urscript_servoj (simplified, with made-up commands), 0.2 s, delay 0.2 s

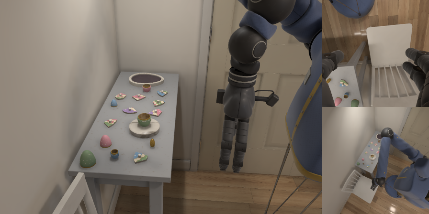R joints 125 -10 -89 115 -69 28 130, 382 297 256, 0 0 -100, 0 100 0, 120, tips 0 -74 177, 15 69 178, -15 69 178. Torso joints 602. Base. Camera 422 901 701, 20 -84 -50, -97 -24 1
servoj([2.1785, -0.1659, -1.5596, 2.0095, -1.2005, 0.4923, 2.2726])
rq_move(54)
set_thumb([0.000, -0.074, 0.177])
set_index([0.015, 0.069, 0.178])
set_middle([-0.015, 0.069, 0.178])
set_torso([0.602])
set_base([0.000, 0.000, 0.0000])

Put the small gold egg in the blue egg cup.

servoj([2.1248, -0.0407, -1.6675, 2.0668, -1.1865, 0.4200, 2.1479])
rq_move(103)
set_thumb([0.000, -0.062, 0.177])
set_index([0.015, 0.049, 0.178])
set_middle([-0.015, 0.049, 0.178])
set_base([0.000, 0.000, -0.0002])
